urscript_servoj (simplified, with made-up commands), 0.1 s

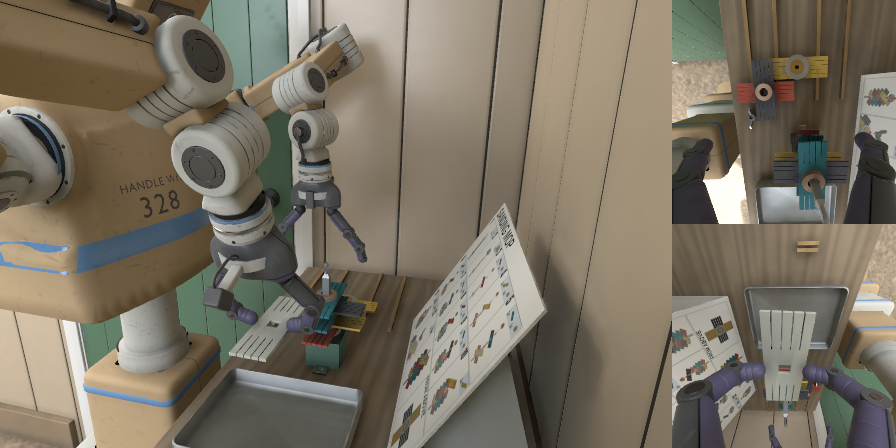R joints 130 45 -118 126 -53 23 -1, 332 -193 192, 2 34 -94, -100 6 0, 37, tips 0 -27 130, 0 27 130. L joints 123 11 -106 123 -68 22 20, 290 127 161, 0 5 -100, 100 -1 0, 126, tips 0 86 139, 0 -87 139. Torso joints 510. Base. Camera 522 -631 465, -24 93 -29, 97 25 0
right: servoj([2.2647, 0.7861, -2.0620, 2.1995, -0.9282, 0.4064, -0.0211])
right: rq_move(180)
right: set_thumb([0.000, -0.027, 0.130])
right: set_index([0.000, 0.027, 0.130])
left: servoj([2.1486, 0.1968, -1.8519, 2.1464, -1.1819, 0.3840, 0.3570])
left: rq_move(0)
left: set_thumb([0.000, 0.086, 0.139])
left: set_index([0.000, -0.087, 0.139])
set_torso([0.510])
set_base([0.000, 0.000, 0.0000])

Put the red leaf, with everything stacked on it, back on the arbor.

right: rq_move(210)
right: set_thumb([0.000, -0.023, 0.128])
right: set_index([0.000, 0.021, 0.128])
left: servoj([2.1108, 0.2442, -1.8706, 2.2626, -1.1708, 0.3032, 0.4131])
left: set_thumb([0.000, 0.081, 0.141])
left: set_index([0.000, -0.077, 0.144])
